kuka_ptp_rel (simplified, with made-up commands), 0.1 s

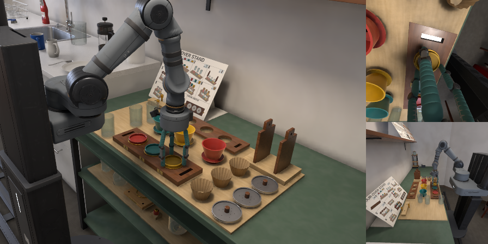R joints 93 -75 37 131 -2 13 12, 319 -243 835, 0 0 -100, -57 -82 0, 72. Torso joints 768. Base. Camera -358 -974 1500, 62 63 -46, 73 -68 5

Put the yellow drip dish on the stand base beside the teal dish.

PTP_REL {A1 0.07, A2 -0.02, A3 0.04, A4 0.01, A5 0.10, A6 -0.06, A7 -0.10}
GRIP(85.2)
